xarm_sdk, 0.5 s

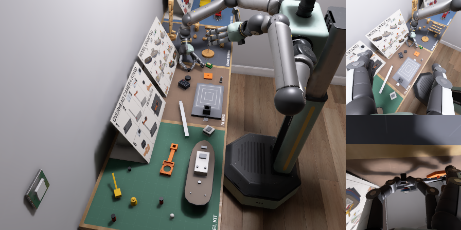R 577 -173 21, -24 70 -67, -97 -24 10, 11, tips 0 -14 145, 23 91 137, 0 15 146, -23 93 137. L 390 158 460, 48 -60 -64, -83 -55 -11, 126, tips 0 76 145, 23 -74 147, 0 -74 147, -23 -74 147. Base. Camera 410 1374 1188, 12 -69 -72, -98 -18 1
right.set_servo_cartesian([577.4, -173.1, 21.2, 171.8, 47.5, -82.4])
right.set_gripper_position(76)
right.move_thumb(0.0, -14.2, 144.7)
right.move_index(23.0, 91.4, 137.5)
right.move_middle(0.0, 14.8, 146.3)
right.move_ring(-23.0, 93.3, 136.9)
left.set_servo_cartesian([390.1, 157.8, 460.3, -170.3, -49.5, -63.7])
left.set_gripper_position(850)
left.move_thumb(0.0, 75.8, 144.9)
left.move_index(23.0, -74.1, 146.5)
left.move_middle(0.0, -74.1, 146.5)
left.move_ring(-23.0, -74.1, 146.5)
base.move(0.0, 0.0, 0.0)

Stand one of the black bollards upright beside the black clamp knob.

right.set_servo_cartesian([577.5, -173.0, 20.8, 171.8, 47.5, -82.4])
right.set_gripper_position(121)
right.move_thumb(0.0, -18.7, 144.8)
right.move_index(23.0, 91.5, 137.4)
right.move_middle(0.0, 19.5, 146.5)
right.move_ring(-23.0, 93.1, 137.0)
left.set_servo_cartesian([390.1, 157.6, 460.4, -170.3, -49.5, -63.7])
base.move(0.0, -0.1, 0.0)
